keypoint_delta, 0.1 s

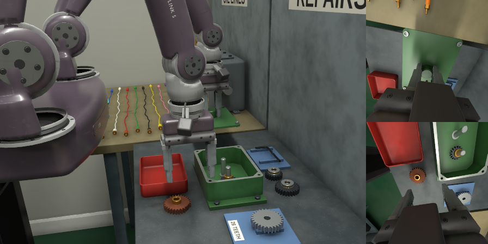R -5 336 624, 0 100 0, 99 0 15, 75. L 65 328 963, 0 100 0, 99 0 14, 27. Base. Camera 428, -2 34 94, 100 6 0

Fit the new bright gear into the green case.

R551500473500499499500500499 L502500500490499499510499501 B500500500
